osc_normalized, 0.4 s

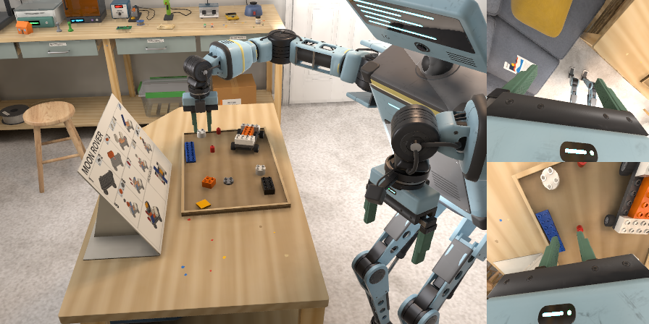R 514 -549 913, 0 1 -100, -91 41 0, 35. L 497 283 1079, 0 0 -100, 0 -100 0, 110. Camera 1013 703 1628, -39 -75 -54, -88 47 -2

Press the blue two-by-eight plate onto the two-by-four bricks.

[0.273, -0.007, -0.207, 0.002, 0.001, 0.104, 0.37, 0.000, 0.000, 0.000, 0.000, 0.000, 0.000, -1.00]
